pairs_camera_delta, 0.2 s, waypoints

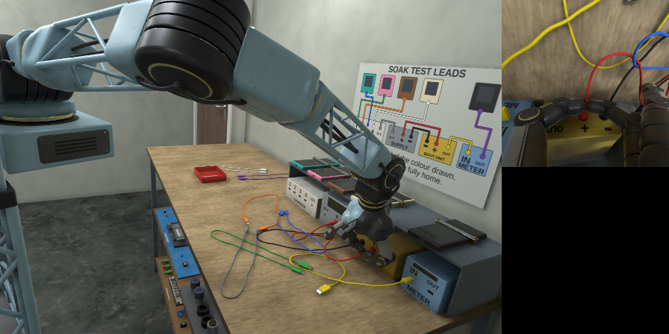R 296 228 818, 11 82 56, -50 -45 74, 0, tips 0 -13 157, 30 104 172, 0 11 160, -30 102 173. Base. Camera 489, 7 -95 -32

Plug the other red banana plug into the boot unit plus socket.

position x=+6 y=-1 z=+4 rotation rx=-0.1 ry=-0.1 rz=-0.1 grip=-1 thumb thumb_x=+0 thumb_y=+6 thumb_z=-3 index index_x=+0 index_y=+0 index_z=+0 middle middle_x=+0 middle_y=-12 middle_z=-6 ring ring_x=+0 ring_y=-6 ring_z=+3
